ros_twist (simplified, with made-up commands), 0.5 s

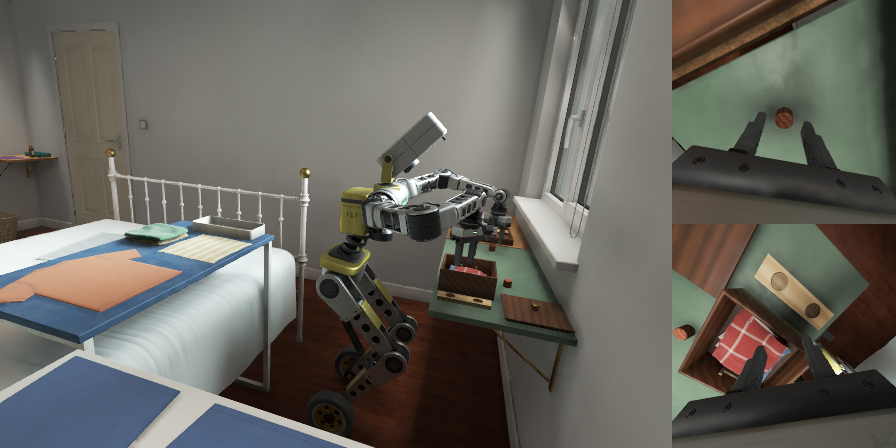R 355 -194 877, 0 0 -100, -64 -77 0, 50. L 489 379 813, 0 0 -100, 81 -59 0, 50. Base. Camera 315 -1432 1287, -30 92 -26, 94 33 6

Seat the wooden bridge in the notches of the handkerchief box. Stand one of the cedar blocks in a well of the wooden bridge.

right_twist: {linear: {x: 0.026, y: -0.098, z: -0.009}, angular: {x: 0.01, y: 0.00, z: 1.14}}
right_gripper: {position: 0.068}
left_twist: {linear: {x: 0.000, y: 0.000, z: 0.000}, angular: {x: 0.00, y: 0.00, z: 0.00}}
left_gripper: {position: 0.050}
cmd_vel: {linear: {x: 0.000, y: 0.000}, angular: {z: 0.000}}
